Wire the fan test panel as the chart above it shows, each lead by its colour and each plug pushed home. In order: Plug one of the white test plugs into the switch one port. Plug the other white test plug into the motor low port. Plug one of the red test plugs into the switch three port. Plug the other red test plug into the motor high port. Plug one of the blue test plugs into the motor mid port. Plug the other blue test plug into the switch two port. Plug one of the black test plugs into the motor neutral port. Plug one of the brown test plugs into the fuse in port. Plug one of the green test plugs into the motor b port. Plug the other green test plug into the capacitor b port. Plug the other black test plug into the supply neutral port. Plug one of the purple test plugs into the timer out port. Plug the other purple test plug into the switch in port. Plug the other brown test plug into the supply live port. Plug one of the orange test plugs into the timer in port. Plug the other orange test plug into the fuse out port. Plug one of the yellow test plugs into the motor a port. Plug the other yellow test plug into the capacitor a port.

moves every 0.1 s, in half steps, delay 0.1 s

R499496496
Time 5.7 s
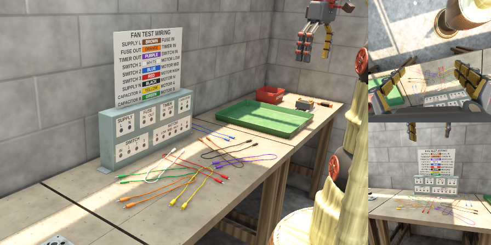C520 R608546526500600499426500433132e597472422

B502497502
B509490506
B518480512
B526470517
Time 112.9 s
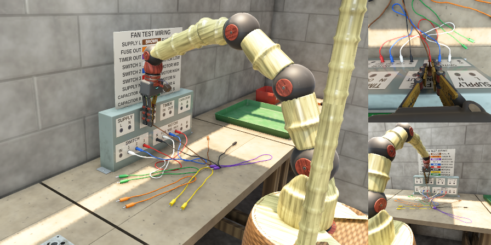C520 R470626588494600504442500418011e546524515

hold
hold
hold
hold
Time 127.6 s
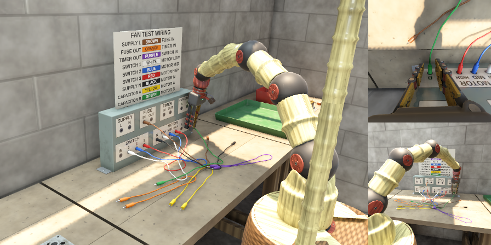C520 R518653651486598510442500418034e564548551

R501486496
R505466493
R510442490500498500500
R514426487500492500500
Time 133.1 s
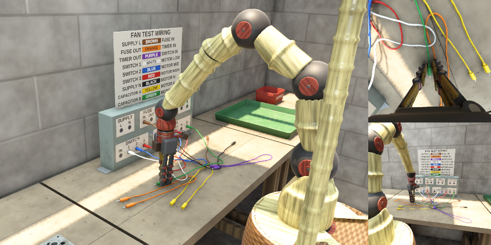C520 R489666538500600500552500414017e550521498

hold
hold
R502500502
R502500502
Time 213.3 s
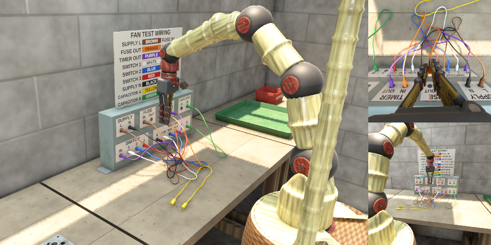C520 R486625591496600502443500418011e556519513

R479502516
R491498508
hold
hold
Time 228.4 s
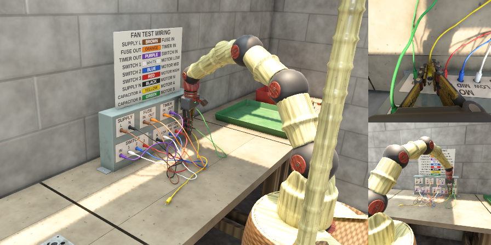C520 R514654639500599513442510419011e558543544

R492494503508500509500
R496492501510500510500
R494490503510500510500
R491488506
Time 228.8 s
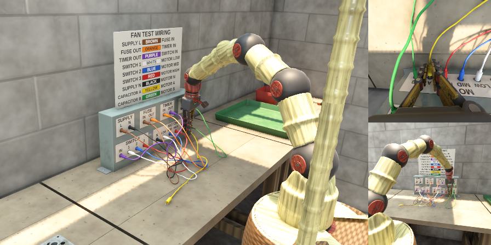C520 R513654640496599516441511420011e559541543

R485486509
R482484511
R482486513
R480488514505500505500
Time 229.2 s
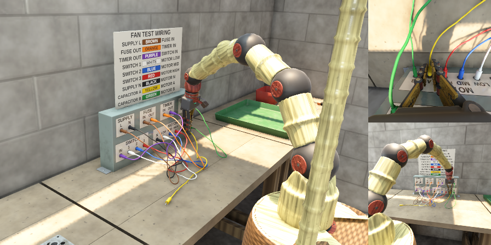C520 R512654640494598517441510420011e559541543

R480488514
R482488513
hold
R493490505
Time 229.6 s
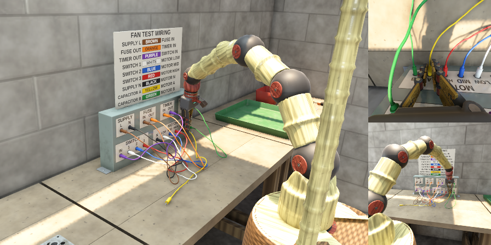C520 R511654641494598517441510420011e558543544

R496492503
R498492500
hold
hold
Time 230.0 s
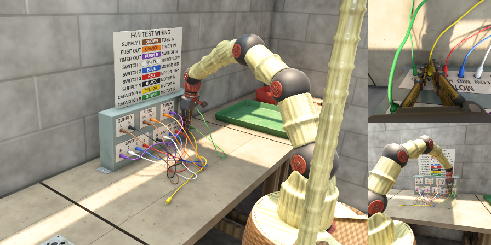C520 R511654641493598518441510420011e559542543

R496492501503500504523
hold
hold
hold
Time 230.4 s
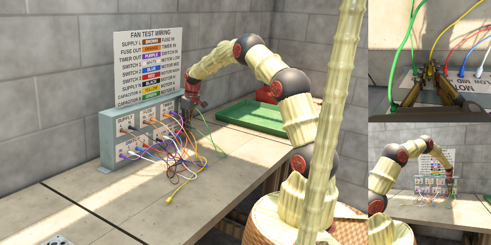C520 R511654641492598518441510420013e559541543

hold
hold
hold
hold
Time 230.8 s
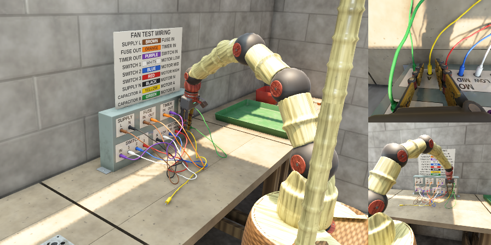C520 R510653641492598519441510420034e559541542

R502492498
R505476495
R508456490500498500500
R516436485500492500500
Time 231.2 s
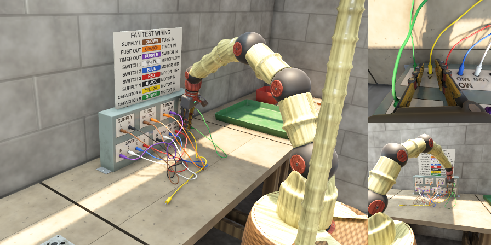C520 R511651641492598519441510420034e560540542

R521422480498486498500
R528406477498476498500
R533398468498466498500
R533396447498460498500
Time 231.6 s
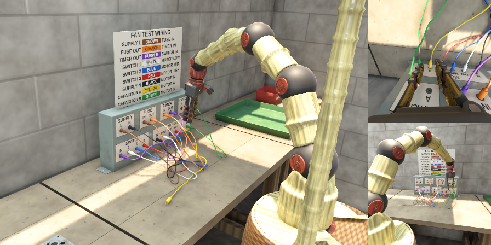C520 R516635637490598517452510413034e564532537

R525404426495456497500
R508438401495456497500
R491474382495456497500
R479506372495456497500
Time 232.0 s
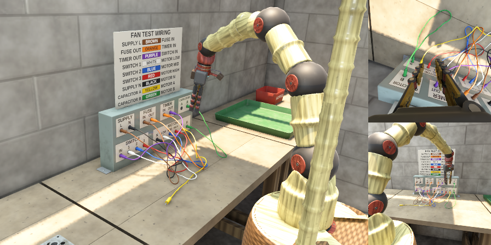C520 R520620625487598513476509403034e571519524

R475518372495454497500
R473526373495454495500
R473526375495456495500
R473524375497456496500
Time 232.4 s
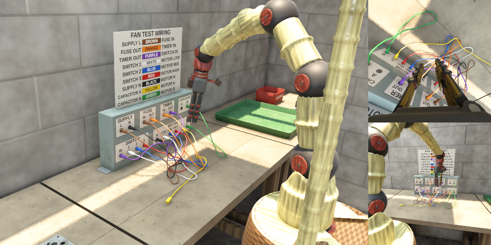C520 R514624596487599506512507401034e572513511

R473524373497456496500
R473522373497456496500
R473524375497456496500
R473524377497456496500
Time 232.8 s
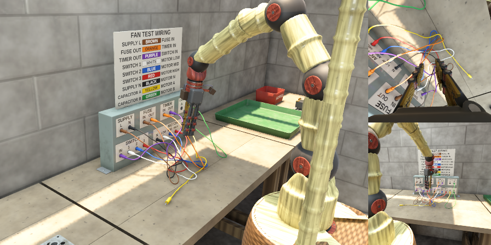C520 R508629571489599501541506409034e573509499

R475526376497456496500
R473524377497456496500
R475524376497456496500
R473522377497456496500
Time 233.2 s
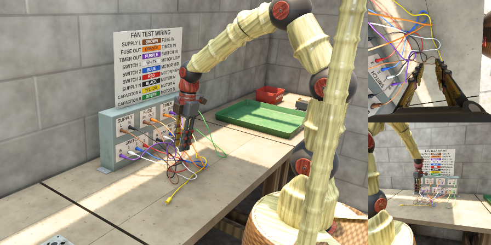C520 R503635546492600498568503426034e573507489

R474524379497456496500
R475526385500458498500
R479530396500462498500
R483536418498470498500
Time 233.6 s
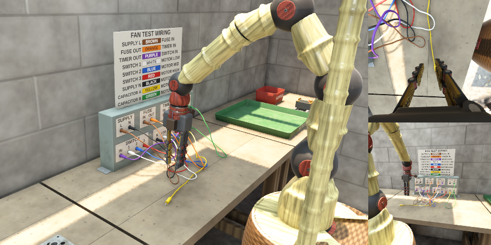C520 R498640521496600496587501450034e572507482

R489542439498478498500
R494542467498486500500
R497536486498492502500
R502522498
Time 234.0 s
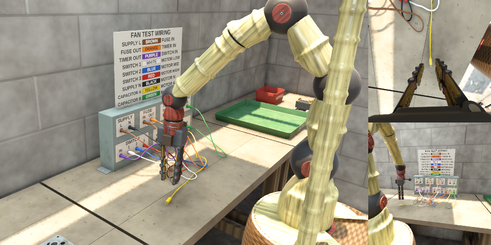C520 R495649511498600496593500463034e567509480

hold
R502496502500500500500
hold
R502496500
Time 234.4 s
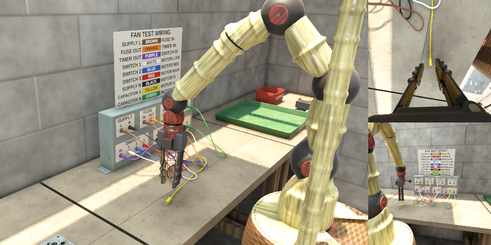C520 R495651511498600495593500464034e566510481

hold
hold
R504496501
R505496503
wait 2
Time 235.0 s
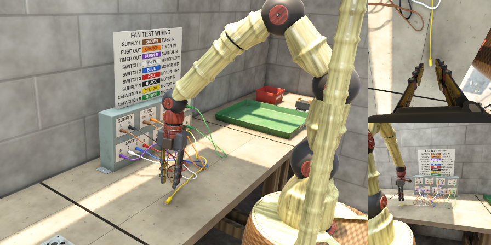C520 R495651511498600495593500464034e566510481

hold
R504512499500500500492
R504530499
R506546501
R504550501500502502500
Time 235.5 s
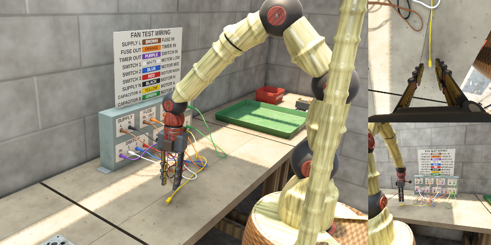C520 R496654511498600495593500464034e564511482

R506548501
R506540501
R506530499500500500500
R504522499
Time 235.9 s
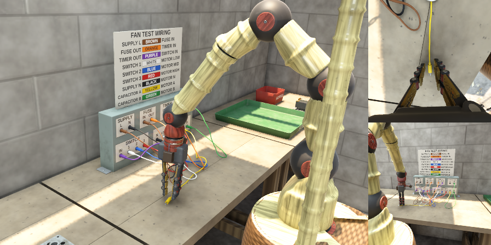C520 R496664511498600495593500463026e559514485

R502510500
hold
hold
R502504502500500502474
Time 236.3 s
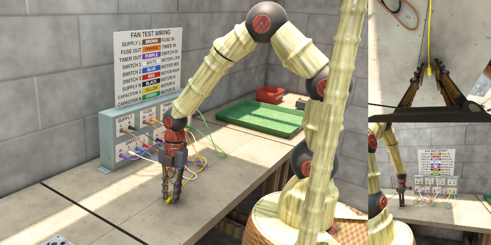C520 R497667511498600495593500463026e557516485

hold
hold
hold
hold
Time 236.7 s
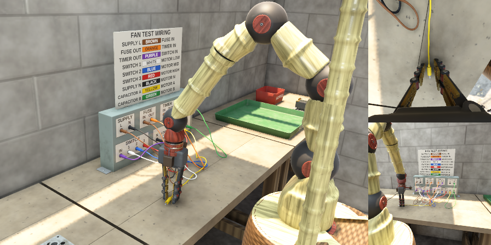C520 R497667511499600495593500463024e557516485

hold
hold
hold
hold
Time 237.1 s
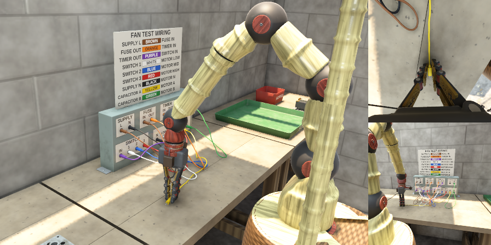C520 R497667511499600495593500462011e557516486

hold
R507492503
R522478508
R541460513
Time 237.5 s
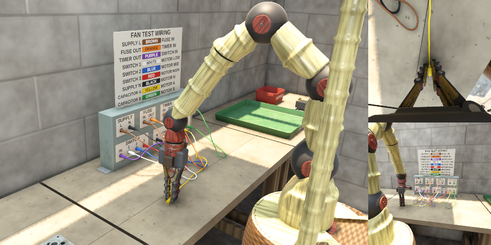C520 R497667511498600495593500463011e557516485

R557442520500502500500
R565432533500510500500
R572426550500522498500
R575428568500532498500
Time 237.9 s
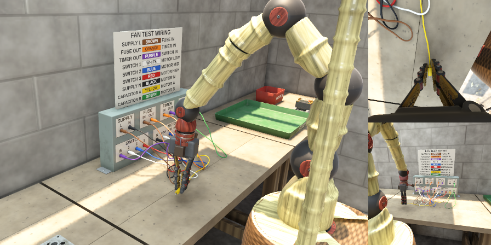C520 R506657515496600495592502460011e569510482

R574430582500540498500
R570436593499546496500
R563440602501548496500
R561446609501548496500
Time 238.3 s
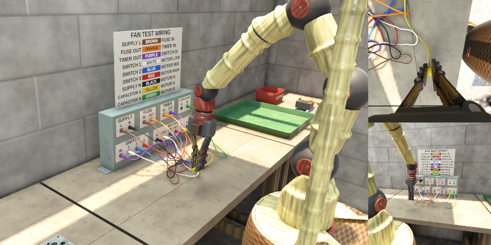C520 R521643530495600495578501438011e582505480

R559448609502548498500
R559448609502548498500
R559446609502548498500
R559448609502548498500
